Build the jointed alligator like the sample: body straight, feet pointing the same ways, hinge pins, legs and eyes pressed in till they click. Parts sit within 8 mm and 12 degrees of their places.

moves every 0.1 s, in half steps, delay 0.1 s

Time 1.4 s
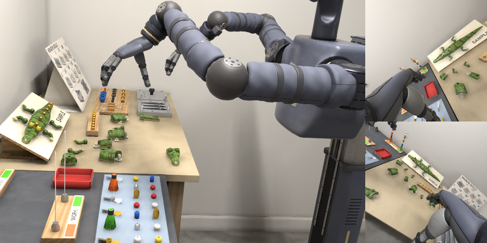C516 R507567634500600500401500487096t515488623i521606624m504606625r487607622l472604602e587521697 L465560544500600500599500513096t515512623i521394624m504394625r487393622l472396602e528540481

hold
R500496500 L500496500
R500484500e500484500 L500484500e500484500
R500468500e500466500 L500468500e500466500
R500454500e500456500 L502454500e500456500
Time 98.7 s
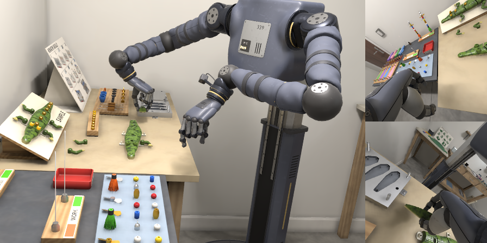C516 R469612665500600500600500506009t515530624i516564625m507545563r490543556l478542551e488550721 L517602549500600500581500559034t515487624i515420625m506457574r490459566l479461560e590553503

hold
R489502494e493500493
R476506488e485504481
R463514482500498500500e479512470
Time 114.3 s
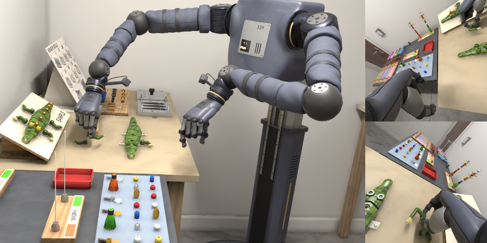C516 R438615589499600500487500401004t515533624i516559626m506545563r490542556l478541551e459527679 L517602549500600500581500559034t515487624i515420625m506457574r490459566l479461560e590553503

R581494574e514470575
R579494576
R579494576500498498500
R579494576
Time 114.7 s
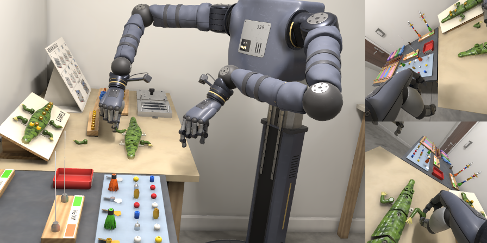C516 R455613606500600499488499401004t515533624i516559626m506545563r490542556l478541551e463523697 L517602549500600500581500559034t515487624i515420625m506457574r490459566l479461560e590553503

R579496576
R573496573
R566494564
R549496547
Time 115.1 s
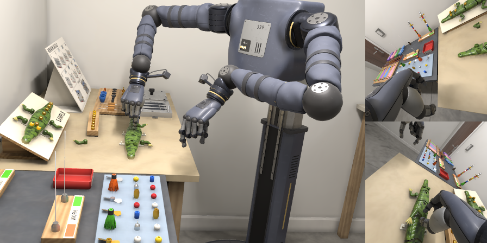C516 R470612621500600499488499401004t515533624i516559626m506545563r490542556l478541551e473524714 L517602549500600500581500559034t515487624i515420625m506457574r490459566l479461560e590553503

R532498530
R514500512
hold
hold
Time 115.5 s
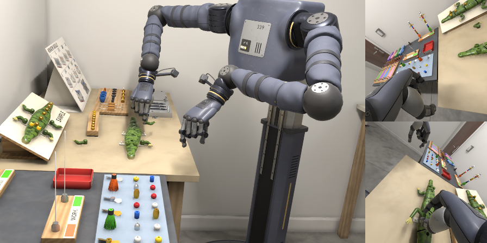C516 R475612625500600500488500401004t515533624i516559626m506545563r490542556l478541551e476523718 L517602549500600500581500559034t515487624i515420625m506457574r490459566l479461560e590553503

R500512502
R501524506
R501530504500498500500
R500530502
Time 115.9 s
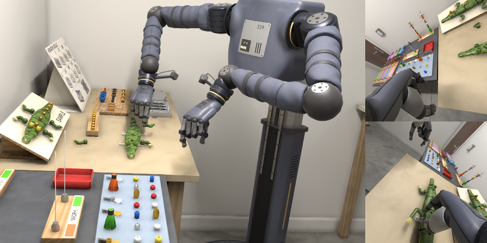C516 R475615626500600500489500401004t515533624i516559626m506545563r490542556l478541551e476524718 L517602549500600500581500559034t515487624i515420625m506457574r490459566l479461560e590553503

R498528500
R500522500
R500518500
R500514500
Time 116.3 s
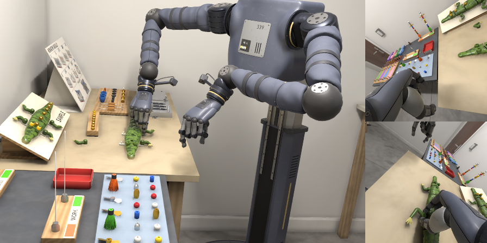C516 R474621626500600500489500401004t515533624i516559626m506545563r490542556l478541551e474527715 L517602549500600500581500559034t515487624i515420625m506457574r490459566l479461560e590553503

R502508500
hold
hold
Rt501504499i501496499
Rt500501500i500499500
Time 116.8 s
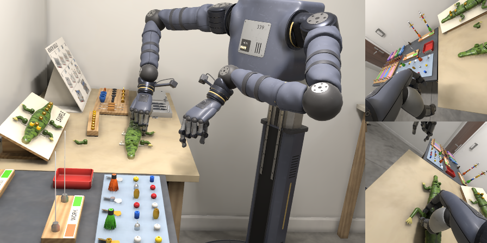C516 R475622626500600500489500401004t515533624i516559626m506545563r490542556l478541551e474528715 L517602549500600500581500559034t515487624i515420625m506457574r490459566l479461560e590553503

Rt500499500i500502500
Rt500497500i500503500
Rt500496500i499504500
Rt500494500i499507500m500500502r500499502l500499502
Rt500496500m500499506l501497503
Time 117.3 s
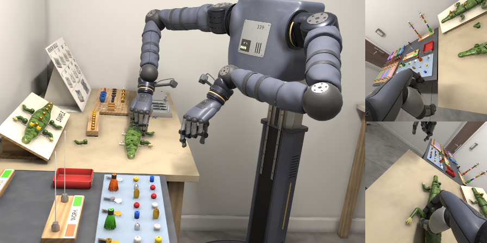C516 R475622626500600500489500401010t515529624i515562626m506545563r490542556l478541551e474528715 L517602549500600500581500559034t515487624i515420625m506457574r490459566l479461560e590553503

Rm500499504r500499506l500498505
Rm500499507r500499504
Rl500500503
R500492500m500500505r500500502
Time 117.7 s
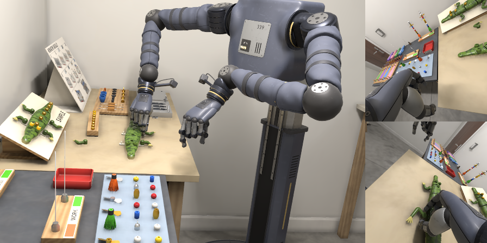C516 R475622626500600500489500401014t515526624i515567626m506544570r490540562l478539556e474528715 L517602549500600500581500559034t515487624i515420625m506457574r490459566l479461560e590553503

R500478500r500500502l501500502
R491466494500498500500m500500502r500500502e497474504
R474458484500494500500r500500502l501500502e489472490
R451464467500488500500r500500502e478478472
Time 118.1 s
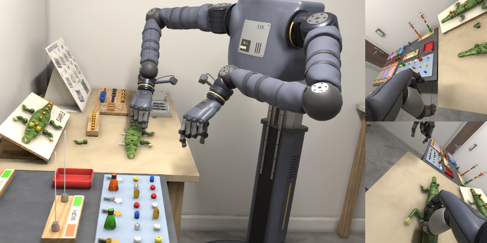C516 R473617625500600500491500400015t515526624i515568626m507544573r490540564l479539558e474523715 L517602549500600500581500559034t515487624i515420625m506457574r490459566l479461560e590553503

R428480456502484500500r500500502e467488452
R412490445502480500500e464506439
R403492437500476500500e466524436
R397492434498474500500e469534430
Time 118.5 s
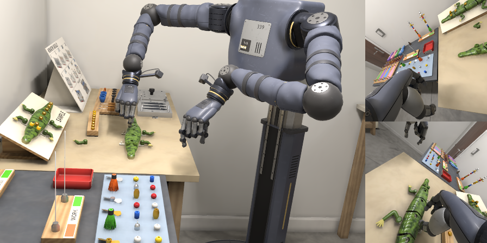C516 R457613615500600501503501400014t515526624i515568626m507543574r490540566l479539559e466524703 L517602549500600500581500559034t515487624i515420625m506457574r490459566l479461560e590553503

R396490432498474500500e468534414
R398492432500476500500
R403492437500478502500
R415494447500482502500
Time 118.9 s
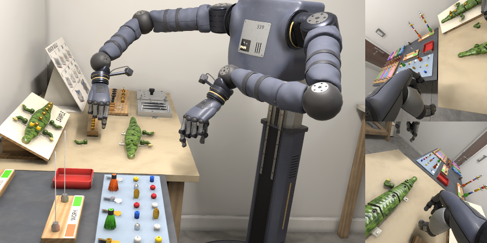C516 R435611601501600501522500402014t515526624i515568626m507543574r490540566l479539559e461532683 L517602549500600500581500559034t515487624i515420625m506457574r490459566l479461560e590553503

R441494464498488502500
R465496480500492502500
R485498493
hold
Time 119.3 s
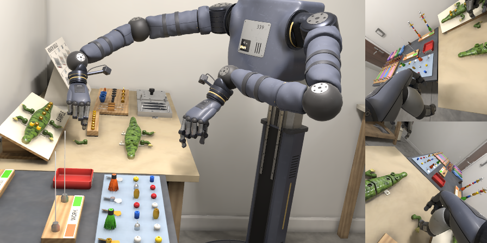C516 R424610594500600500530500405014t515526624i515568626m507543574r490540566l479539559e460535673 L517602549500600500581500559034t515487624i515420625m506457574r490459566l479461560e590553503

hold
hold
R504514501500500500500
R510528500500498500500
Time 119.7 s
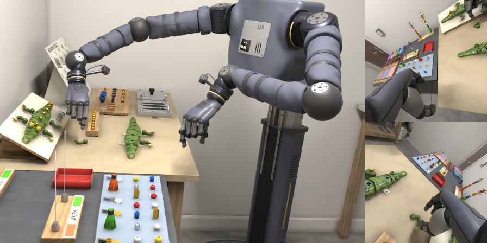C516 R423610593500600500530500405014t515526624i515568626m507543574r490540566l479539559e460535672 L517602549500600500581500559034t515487624i515420625m506457574r490459566l479461560e590553503

R514546498e504518490
R512556498e506522489
R510552500500498500500
R504536501
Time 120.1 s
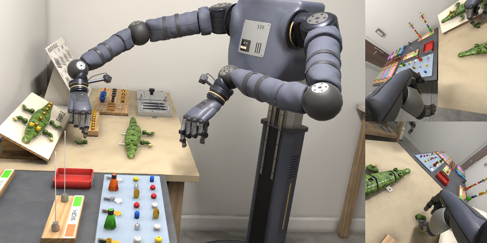C516 R426621593500600500532500405014t515526624i515568626m507543574r490540566l479539559e461540670 L517602549500600500581500559034t515487624i515420625m506457574r490459566l479461560e590553503

R500518500
hold
hold
Rt500504500i500494500
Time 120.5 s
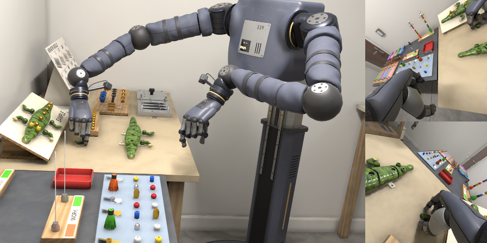C516 R426624593500600500532500405014t515526624i515568626m507543574r490540566l479539559e461542669 L517602549500600500581500559034t515487624i515420625m506457574r490459566l479461560e590553503

Rt500505500i501493500
Rt500505500i501493500
Rt500504500i501493500
Rt500504500i501493500
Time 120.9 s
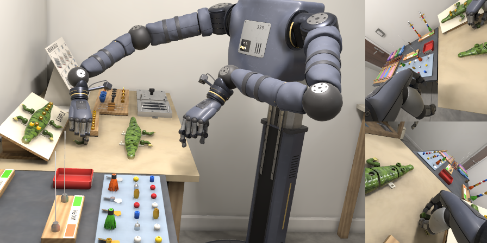C516 R426624593500600500532500405006t515531624i516560626m507544574r490540566l479539559e461542669 L517602549500600500581500559034t515487624i515420625m506457574r490459566l479461560e590553503

Rt500504500i501493500
Rt500504499i500495498
Rt501508497i501492496m500500497r500500497l500501498
Rt501510497i501491496l501500497
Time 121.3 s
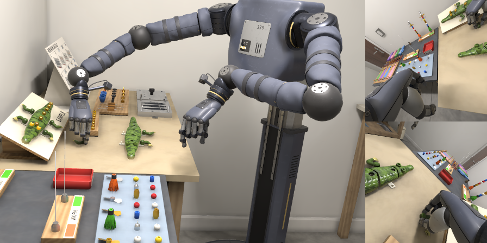C516 R426624593500600500532500405004t515532625i516557626m506544573r490540565l479539559e461542669 L517602549500600500581500559034t515487624i515420625m506457574r490459566l479461560e590553503

Rt501512497i502490497m500500497r500500497l501500497
Rt501511497m500500497r500500497l501500497
Ri502489497m500500497r500500497
hold
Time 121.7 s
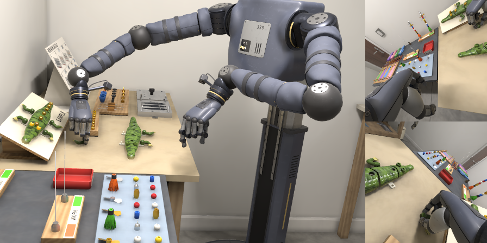C516 R426624593500600500532500405003t515533624i516558626m507544569r490540561l479539555e461542669 L517602549500600500581500559034t515487624i515420625m506457574r490459566l479461560e590553503

R502498500m500500497r500500497l500500498
R500486500
R501474504
R514462514500502500500m500500497r500501498l500501498
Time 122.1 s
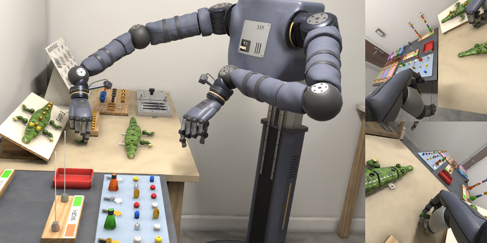C516 R426621593500600500532500405003t515533624i516558626m507544567r490540559l479539553e461540670 L517602549500600500581500559034t515487624i515420625m506457574r490459566l479461560e590553503

R529458531500504500500
R548466553500506500500e504462586
R561478569498508500500m500501498r499501499l500501499e512462597
R570488577498508498500
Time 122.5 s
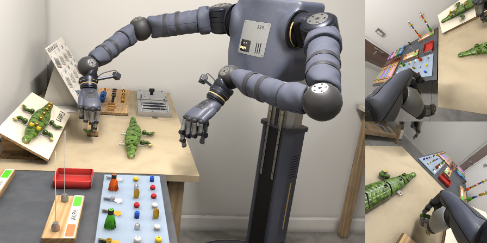C516 R436614604499600500528500404003t515533624i516558626m507544564r490541557l479540551e462533688 L517602549500600500581500559034t515487624i515420625m506457574r490459566l479461560e590553503

R573494575500508498500
R571502571500506498500r500502499l500501500
R562504563500506498500
R547506546500506500500
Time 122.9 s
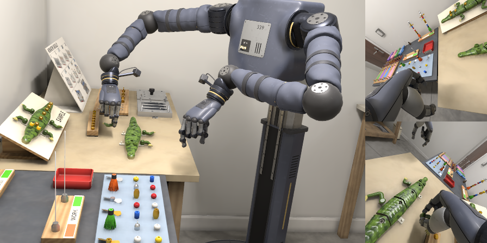C516 R450614619500600500522500403003t515533624i516558626m507545563r490543556l478542551e469528706 L517602549500600500581500559034t515487624i515420625m506457574r490459566l479461560e590553503

R528504529
R512502512
hold
R500500500
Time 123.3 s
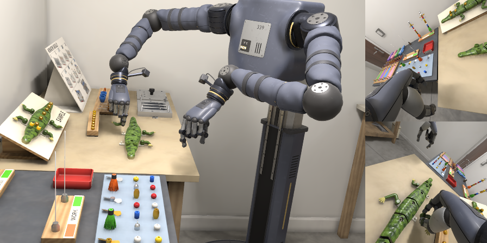C516 R454615623500600499521499402003t515533624i516558626m507545563r490543556l478542551e471528710 L517602549500600500581500559034t515487624i515420625m506457574r490459566l479461560e590553503

R500500500500500498500
hold
hold
R503508505
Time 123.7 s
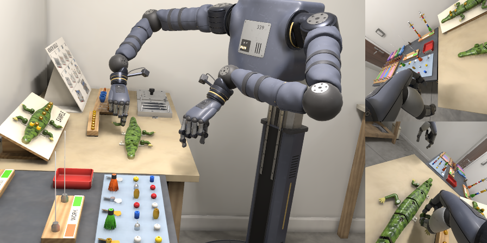C516 R454615623500600499521499402003t515533624i516558626m507545563r490543556l478542551e471528710 L517602549500600500581500559034t515487624i515420625m506457574r490459566l479461560e590553503

R507516507e498498498
R505520507
R502520502
R500520500t502509498
